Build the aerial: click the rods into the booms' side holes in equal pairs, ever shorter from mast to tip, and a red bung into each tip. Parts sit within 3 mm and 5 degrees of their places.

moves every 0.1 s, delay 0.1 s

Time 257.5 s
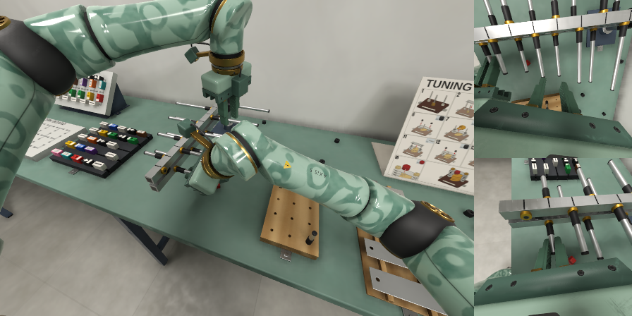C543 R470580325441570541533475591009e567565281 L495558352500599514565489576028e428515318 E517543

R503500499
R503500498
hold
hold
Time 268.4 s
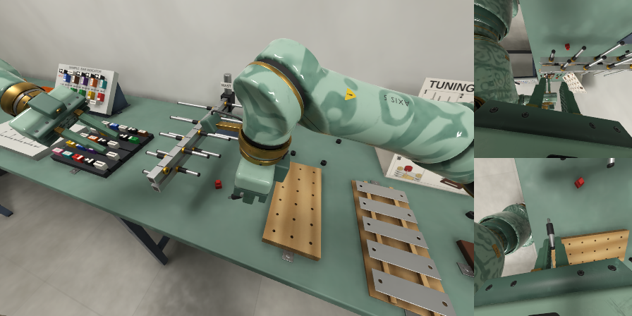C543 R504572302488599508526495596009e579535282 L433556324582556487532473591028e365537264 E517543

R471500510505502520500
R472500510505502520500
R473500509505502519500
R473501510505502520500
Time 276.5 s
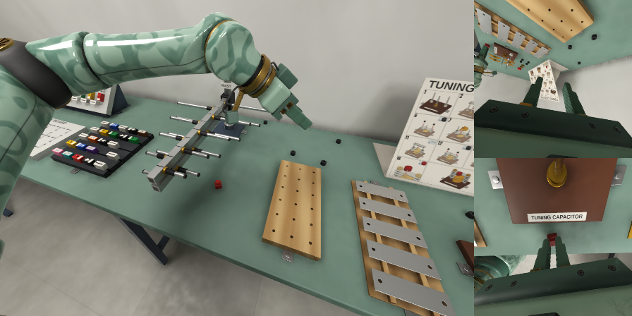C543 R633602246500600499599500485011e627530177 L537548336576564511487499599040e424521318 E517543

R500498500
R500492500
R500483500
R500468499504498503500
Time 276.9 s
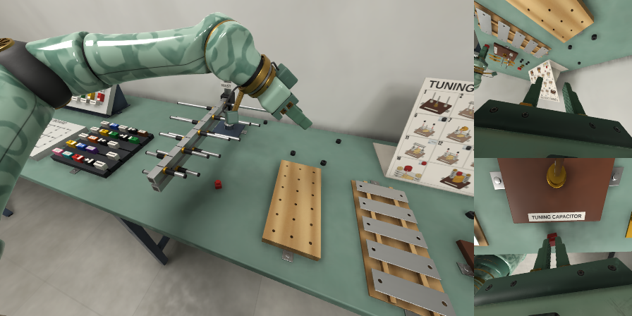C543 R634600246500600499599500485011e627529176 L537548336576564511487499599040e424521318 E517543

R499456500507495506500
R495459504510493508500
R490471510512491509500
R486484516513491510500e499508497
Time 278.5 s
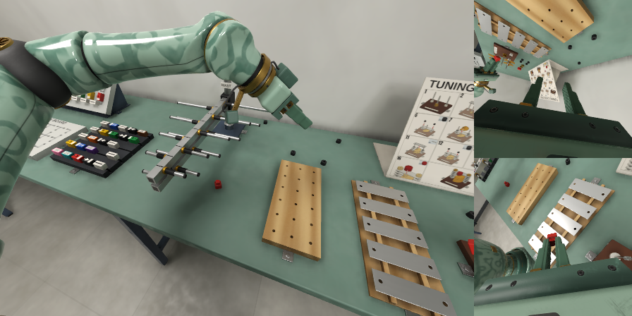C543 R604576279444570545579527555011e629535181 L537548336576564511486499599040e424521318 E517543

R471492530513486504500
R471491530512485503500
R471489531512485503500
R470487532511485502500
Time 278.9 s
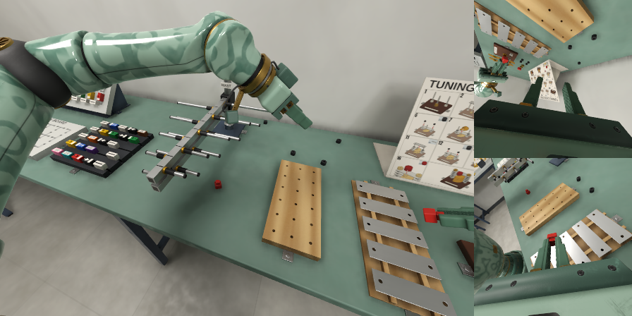C543 R592572293431559543563518576011e633540194 L537548336576564511486499599040e424521318 E517543

R469486532510484501500e501509547
R468485532509483501500e498505550
R468484533509483501500
R468483533508482500500
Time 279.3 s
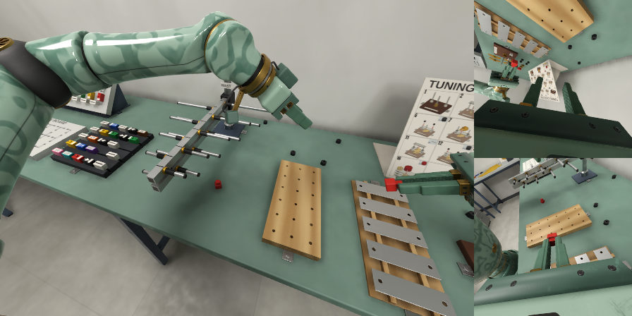C543 R579567307421552532542508590011e634544215 L537548336576564511486499599040e424521318 E517543

R468480533506481500500 L500499499
R468479532504482500500
R468478531503482499500
R467477531502481499500
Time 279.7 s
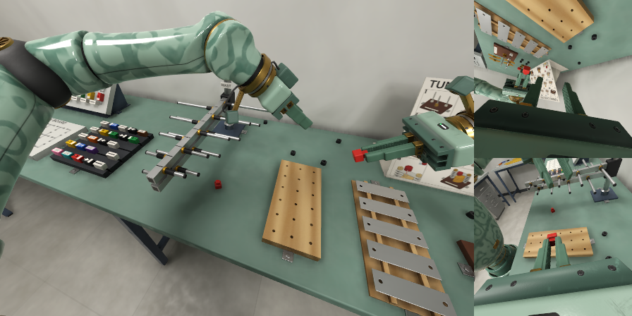C543 R565558321414550513516500599011e627545240 L537548336576564511486499599040e424521318 E517543

R467475530501482499500
R466473529500484500500
R467473526499488500500
R474480517
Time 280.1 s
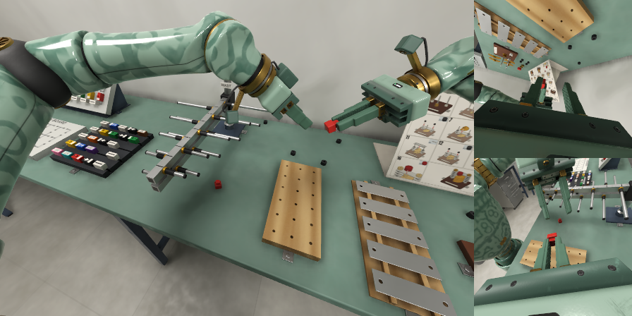C543 R551548333414550491490500599011e609536265 L537548336576564511486499599040e424521318 E517543

R485490508500499499500
R495497502
hold
hold
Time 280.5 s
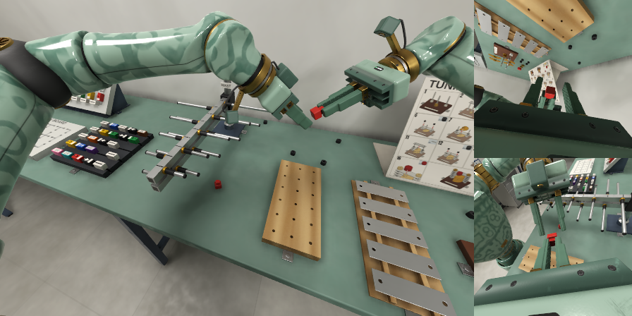C543 R545544337415551488487500599011e598531273 L537548336576564511486499599040e424521318 E517543

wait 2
B499503498
B497509496
B495516492
B493523489
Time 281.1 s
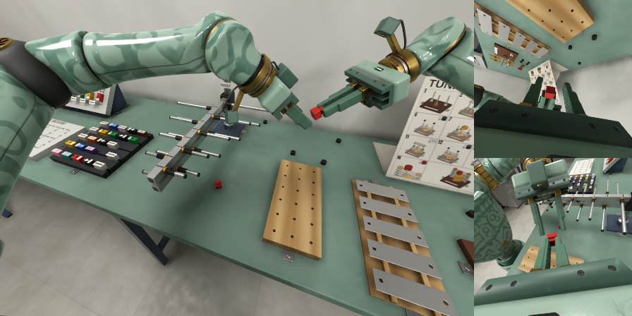C543 R545544337415551488487500599011e598531273 L537548336576564511487499599040e424521318 E517543

B490529486
B488535484
B487540481
B486545479
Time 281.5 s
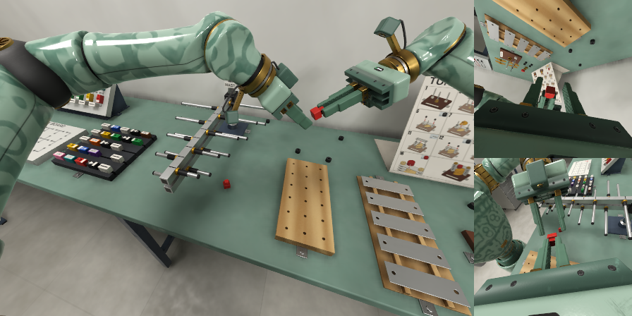C543 R546544337415551488487500599011e599531273 L537548336576564511486499599040e424521318 E517543

B485549477
B484553475
B483556474
B482557473
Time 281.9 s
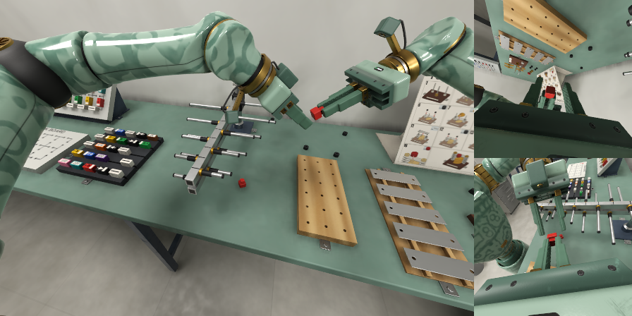C543 R546544337415551488487500599011e599531273 L537548336576564511486499599040e424521318 E517543

B482558473
B482559472
B482557473
B482556473
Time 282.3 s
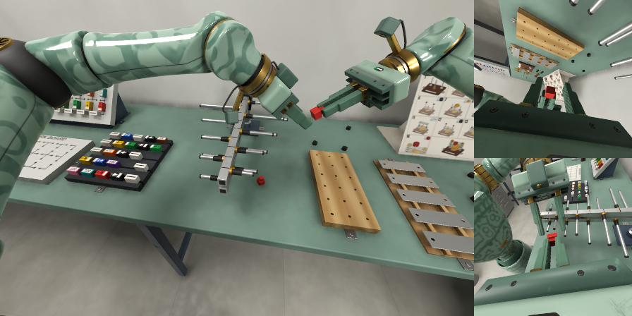C543 R546544337415551488487500599011e596531272 L537548336576564511487499599040e422521319 E517543

B483555474
B484552476
B485548478
B486543479
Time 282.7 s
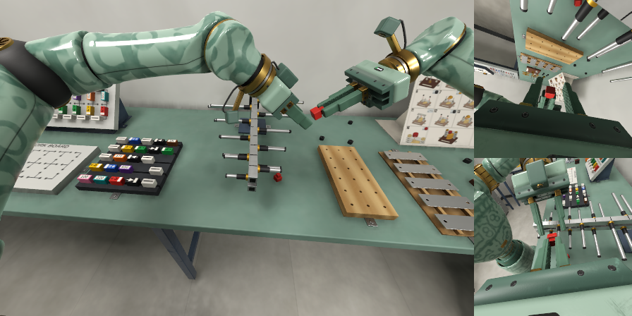C543 R546544337415551488487500599011e597531272 L537548336576564511487499599040e422521319 E517543

B488539481
B489534484
B491527488
B493521490
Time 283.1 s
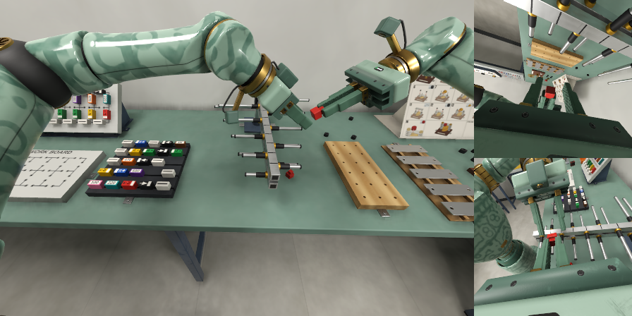C543 R546544337415551488487500599011e599531273 L537548336576563511487499599040e424521318 E517543

B496514493
B498508496
hold
hold
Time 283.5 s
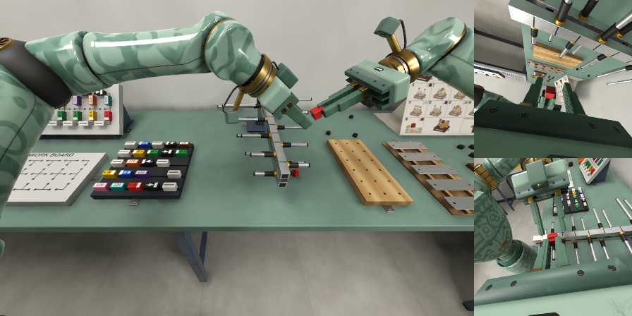C543 R546544337415551488487500599011e599531273 L537548336577563511487499599040e424521318 E517543

hold
L506496500
L512494501
L514493501
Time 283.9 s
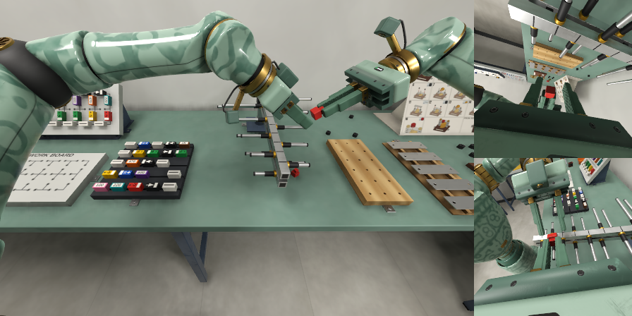C543 R546544337415551488487500599011e599531273 L537548336576564511486499599040e425520319 E517543

L511494500
L505496500
hold
hold
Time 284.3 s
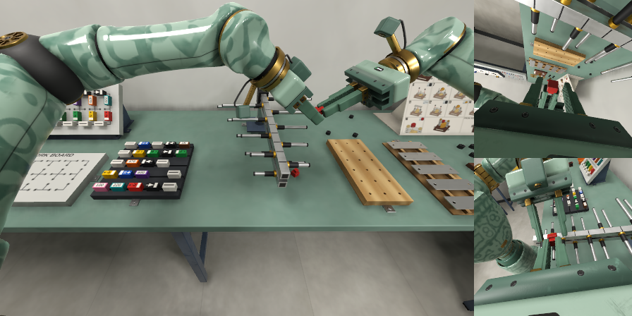C543 R546544337415551488487500599011e599531273 L542545336576564511487499599040e430519319 E517543

L500499499500500500460
hold
hold
hold
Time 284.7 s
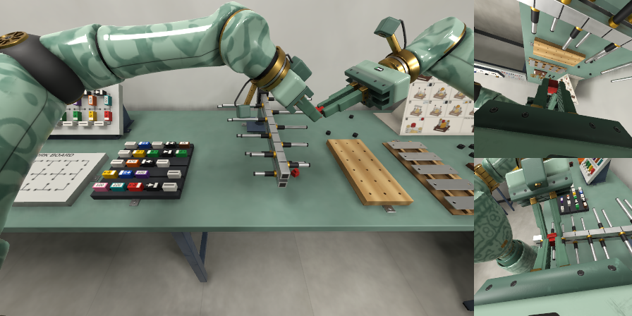C543 R546544337415551488487501599011e599531273 L543545336576564511486499599018e430519319 E517543

hold
hold
R500499500500500500521
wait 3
R504497499500501500500
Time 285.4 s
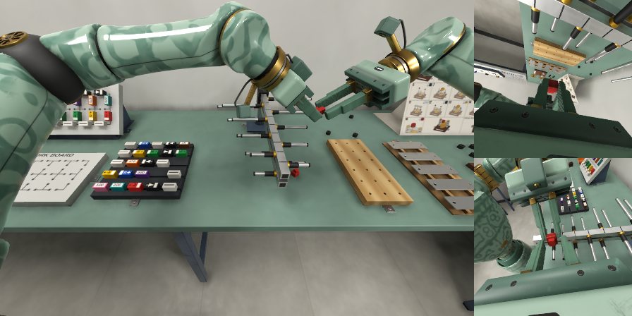C543 R546544337415551488487501599032e598531273 L543545336576564511487499599018e430519319 E517543

R513492501499502499500
R519491500497506498500 L502498497499500500500
R518495498495511495500 L506495493499498501500
R514503496493515494500 L510493486497494503500
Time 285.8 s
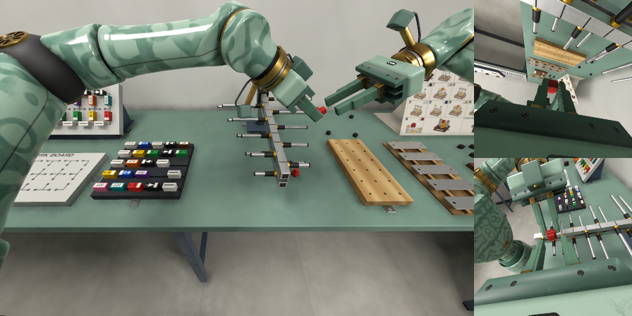C543 R551542337415552492493504600032e600529272 L543545336576564510486500599018e430519319 E517543

R509509494493517493500 L511493479494489505500
R505515494493517493500 L508496476493485507500
R503517495494517493500 L504500475493484508500
R502519496494518493500 L500504475493483508500
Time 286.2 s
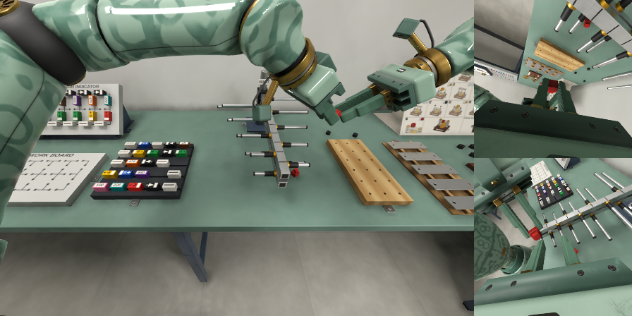C543 R555546335421561506518514597032e610531264 L547543327569571517469507595018e436511317 E517543

R501520496495518492500 L496508476493483507500
R501522495496518492500 L493510477493482507500
R502524496497518493500 L491512479494482507500
R502527497497518493500 L490513481494482508500
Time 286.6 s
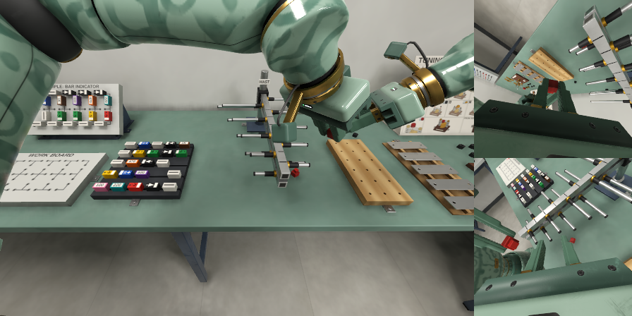C543 R555556334432570522545516588032e617534257 L545547318555579526445511583018e443503313 E517543

R502530497498519493500 L489514482494482508500
R501532498501519493500 L487515484495482507500
R500534499504518494500 L487516485496482506500
R499537501507517496500 L487516486496482506500
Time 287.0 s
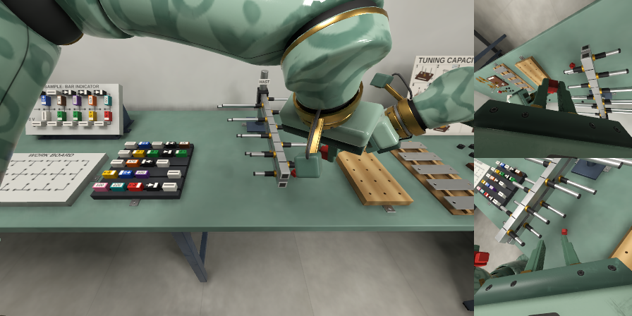C543 R556569333447576538568511572032e621537251 L540553311539586532424511565018e448497310 E517543

R498540504510517499500 L486518487496482507500
R495539507513514503500 L486518489496482506500e515494493
R492535510515510506500 L487518490497481505500
R491530512513507507500 L486519491497481505500
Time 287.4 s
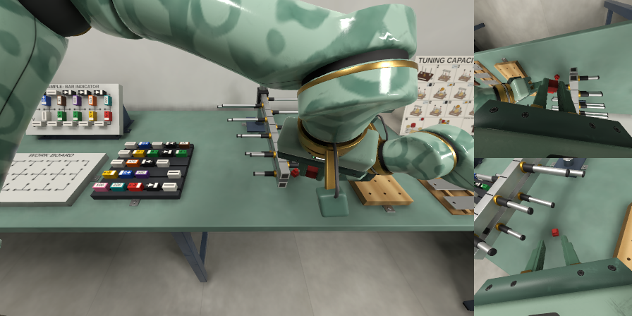C543 R555583335457570557581502558032e623545247 L536560306525591535411507545018e454495307 E517543

R491523513509503505500 L486520492498481505500
R493514511 L487521495498481504500
R496506505 L487522496498481503500
R499501501500501500500 L489522499498484502500
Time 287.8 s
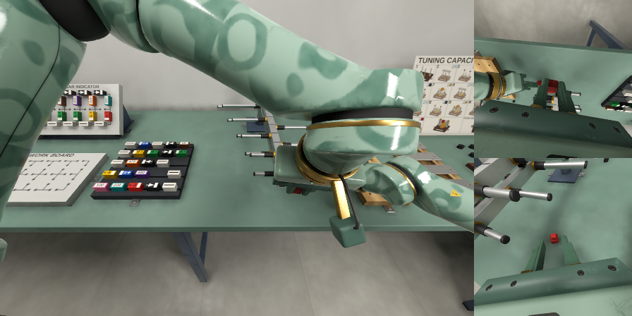C543 R551594341456558568584500554032e621556247 L529570303507593536401502514018e460496306 E517543

L492521503499490501500
R500500499 L495516505500495501500
hold
L499501500
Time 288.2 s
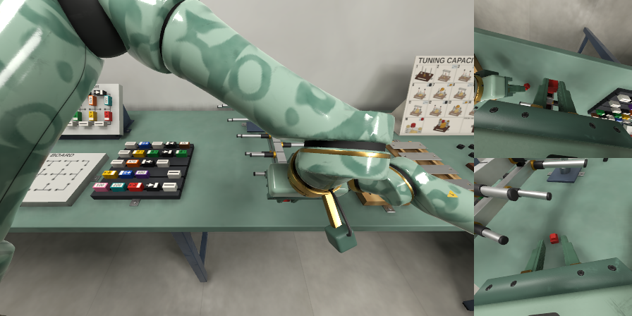C543 R551594341457558569585501553032e621557247 L526578305500594535400500500018e463500308 E517543

hold
hold
hold
L500498502
L500497505
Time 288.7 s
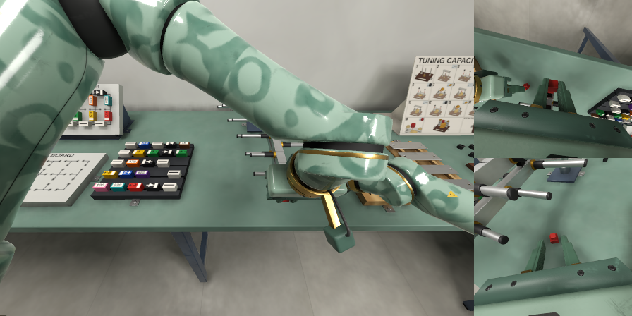C543 R551594341457558569585501553032e621557247 L526578305500594535400500500018e463500308 E517543

L500498509
L500499512
L500499513
L500499512
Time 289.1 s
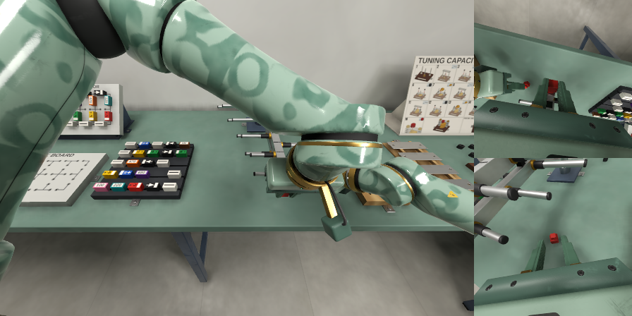C543 R551594341457558569585501553032e621557247 L526578308500594535400500501018e462501309 E517543

L500499514
L500499517
hold
L500499512
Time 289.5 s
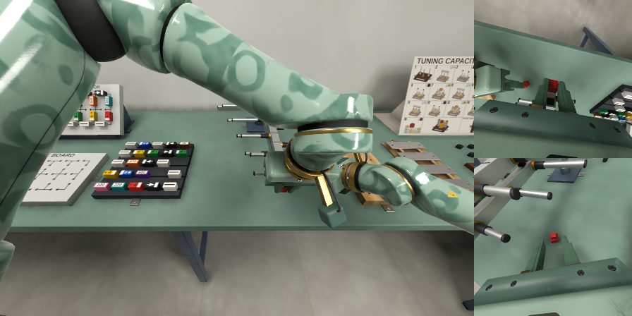C542 R551594341457558569585500553032e621557248 L526578311500595533400500501018e461502310 E517543

L500499505503500499500
L500499499
L500499497
hold
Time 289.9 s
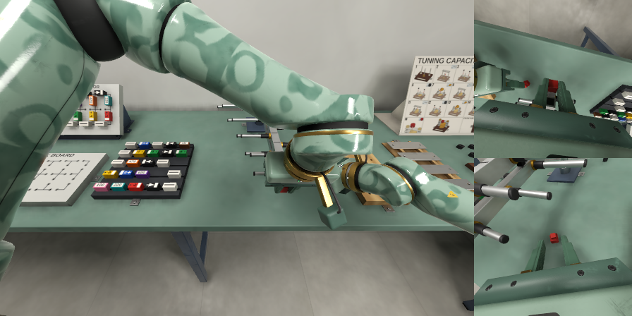C543 R551594341457558569585501553032e621557247 L526578311500594533400500501018e461501310 E517543

hold
R493505508
R487512517501500500500e487506517
R487513517
